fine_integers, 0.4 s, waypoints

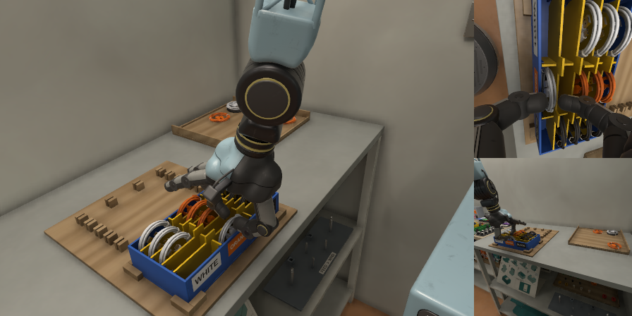R 485 149 945, 31 3 -95, 94 10 32, 13, tips 0 -19 158, 30 124 157, 0 17 161, -30 125 157. Base. Camera 136 476 1339, 62 -62 -49, -73 -68 -5
48514,14936,94486,19447,21570,3484,1256,0,-1878,15791,3034,12438,15685,0,1708,16057,-3034,12462,15711,0,0,0

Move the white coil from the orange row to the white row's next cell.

48515,14925,94510,19495,21620,3443,569,0,-1478,15791,3034,12405,15742,0,1208,16057,-3034,12407,15700,0,2,1
